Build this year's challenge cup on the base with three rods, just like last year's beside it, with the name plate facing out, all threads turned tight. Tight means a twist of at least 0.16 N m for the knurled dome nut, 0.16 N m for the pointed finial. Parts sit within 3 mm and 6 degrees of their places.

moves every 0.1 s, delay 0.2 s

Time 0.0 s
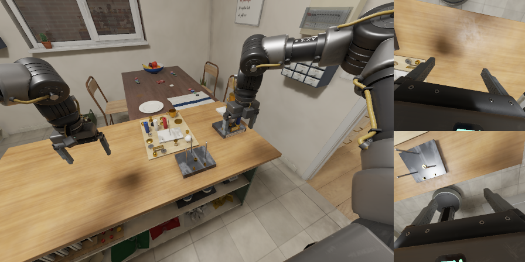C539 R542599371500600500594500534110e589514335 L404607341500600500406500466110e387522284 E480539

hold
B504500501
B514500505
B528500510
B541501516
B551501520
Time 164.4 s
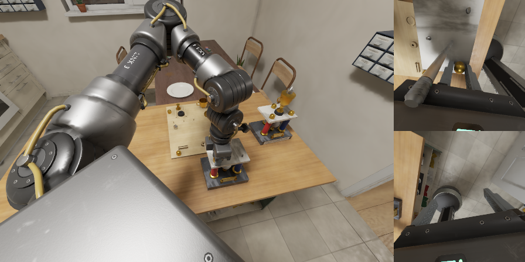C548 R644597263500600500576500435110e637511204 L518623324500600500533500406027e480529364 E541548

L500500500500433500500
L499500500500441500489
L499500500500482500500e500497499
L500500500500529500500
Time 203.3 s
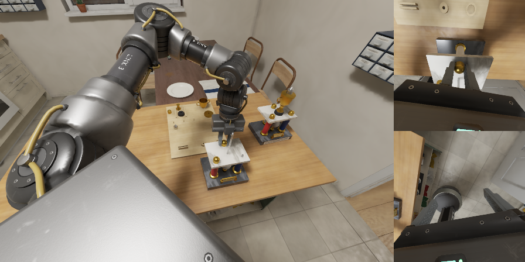C548 R644597263500600500576500435110e637512204 L527623343496599488595500469023e474531366 E541548

L500500500500493500505
L500500500500453500500e484507506
L500500500500436500500
L499500500500432500500
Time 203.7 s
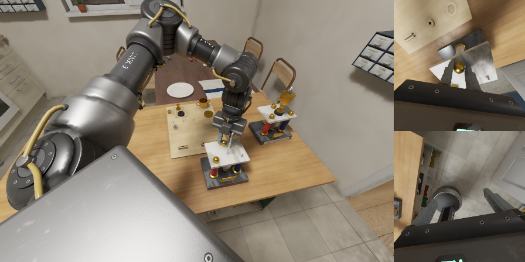C548 R644598263500600500576500435110e636512204 L527623343496599488596500471028e475530366 E541548

L499500500500432500500e480510506
L500500500500432500500
L501500500500432500500
L500500500500460500489
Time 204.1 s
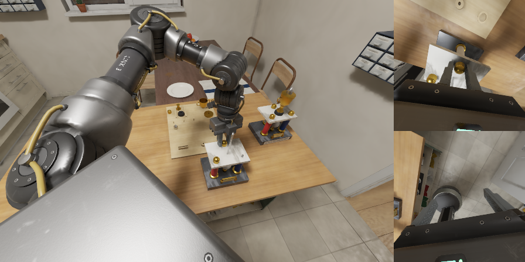C548 R644597263500600500576500435110e637512204 L527623343507599490582500558028e468534368 E541548

L500500500500507500500e502497499
L500500500500547500500
L500500500500565500500
L500500500500568500500e516490495
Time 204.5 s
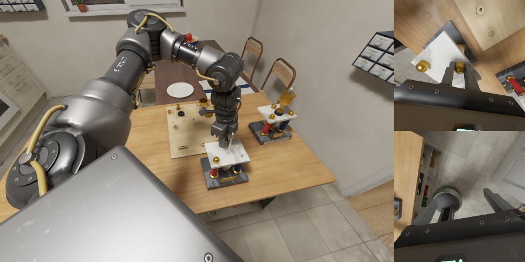C548 R644597263500600500576500435110e637512204 L527624343508599491577500564023e468534368 E541548

L500500500500568500500
L500500500501567500500
L500500500501567500500
L500500500500541500510
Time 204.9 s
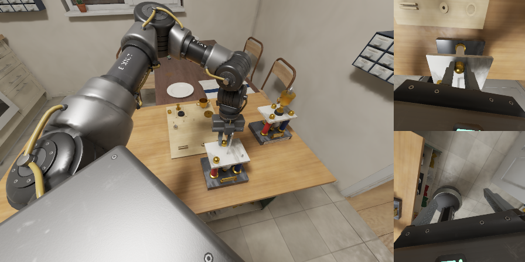C548 R644597263500600500576500435110e637512204 L527623343497599488598500480023e474530366 E541548

L500500500500493500504e499500500
L500500500500453500500
L499500500500435500500
L499500500500433500500e479510507
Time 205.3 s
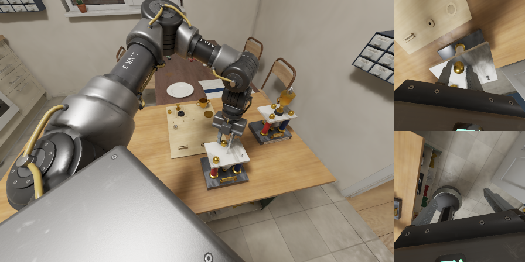C548 R644598263500600500576500435110e636512204 L527623343497599488598500483027e475530366 E541548

L499500500500433500500
L500500500500433500500
L501500499500432500500e489506503
L500500500500459500490
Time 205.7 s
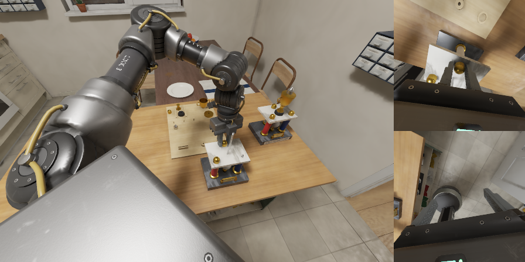C548 R644597263500600500576500435110e637512204 L527624343507599490582500557027e468534368 E541548

L500500500500507500500
L500500500500547500500
L501500500500565500500e512493497
L500500499500568500500
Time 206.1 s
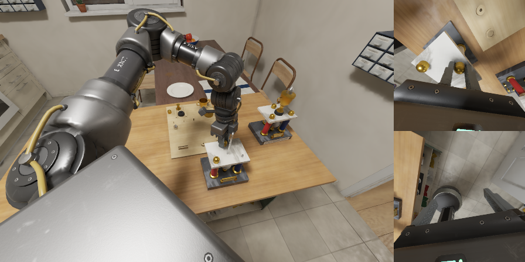C548 R644597263500600500576500435110e637512204 L527623343508599491577500564023e468534368 E541548

L500500499500567500500
L500500499500567500500e523490492
L500500499500568500500
L500500499500540500510
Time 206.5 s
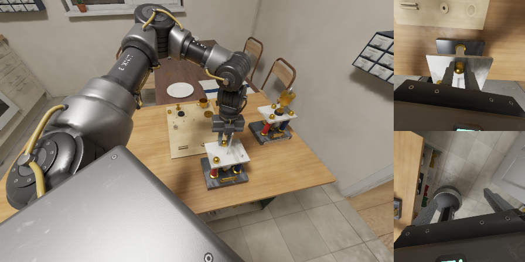C548 R644598263500600500576500435110e637512204 L527624343497599488598500480023e474531366 E541548

L500500499500493500504
L500500499500453500500e484506506
L499500500500435500500
L499500501500432500500
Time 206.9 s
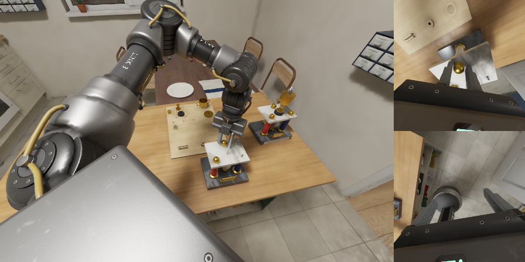C548 R644598263500600500576500435110e636512204 L527624343496599488596500471033e475531366 E541548

L499500500500432500500e480509506
L500500500500432500500
L500499499500433500500
L500499499499446500500
